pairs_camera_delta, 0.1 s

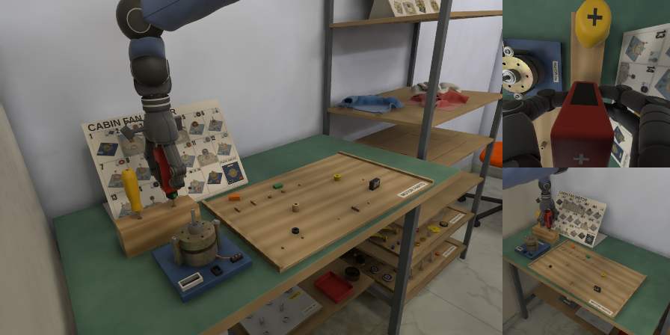R -199 35 743, 4 92 40, -58 -30 76, 35, tips 0 -32 158, 15 25 160, -15 25 160. Base. Camera 445, -7 -92 -39

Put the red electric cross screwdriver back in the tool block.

position x=+0 y=+1 z=+0 grip=+1 thumb thumb_x=+0 thumb_y=-1 thumb_z=+0 index index_x=+0 index_y=+1 index_z=+0 middle middle_x=+0 middle_y=+1 middle_z=+0 | base forward=+0 left=+0 turn_left=+0.0
